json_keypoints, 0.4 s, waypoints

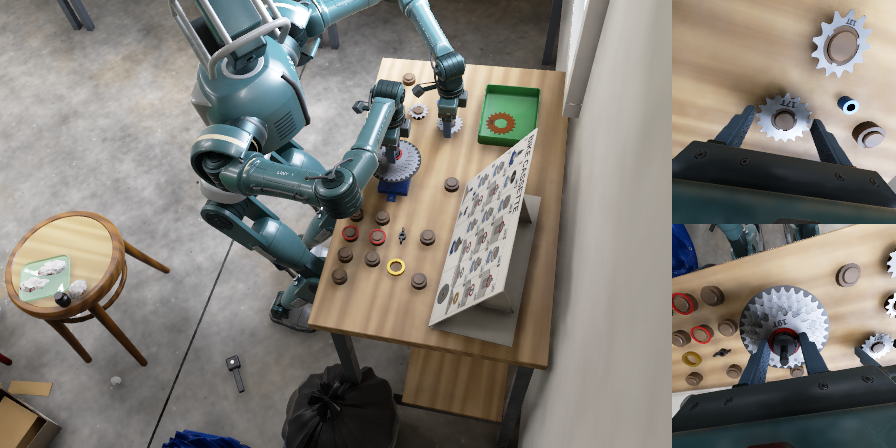R 377 1 126, -1 0 -100, -3 100 0, 41. L 484 204 25, 1 0 -100, -4 100 0, 78. Base. Camera 691 -1012 1462, -25 48 -84, 95 27 -13
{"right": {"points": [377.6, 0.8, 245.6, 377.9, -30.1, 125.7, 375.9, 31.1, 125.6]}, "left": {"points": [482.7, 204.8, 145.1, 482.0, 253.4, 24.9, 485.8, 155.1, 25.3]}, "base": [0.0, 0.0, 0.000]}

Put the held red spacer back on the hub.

{"right": {"points": [377.3, 0.5, 238.7, 377.6, -25.2, 118.7, 376.0, 26.1, 118.7]}, "left": {"points": [482.7, 204.6, 144.5, 482.0, 253.3, 24.2, 485.9, 154.9, 24.7]}}
